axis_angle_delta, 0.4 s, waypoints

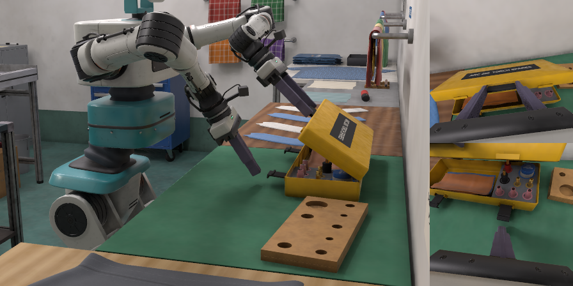R 420 -98 838, 49 20 -85, 11 -98 -17, 0. L 538 38 981, 71 0 -70, 1 -100 0, 80. Base. Camera 744 -1543 1265, -28 93 -23, 96 28 -1

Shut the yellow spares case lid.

right position: 0.0 0.0 0.0; gripper: 0.3
left position: -2.5 -0.1 -3.3; rotation: 0.50 0.84 0.20 0.4; gripper: 7.6
base: 0.0 0.0 0.0
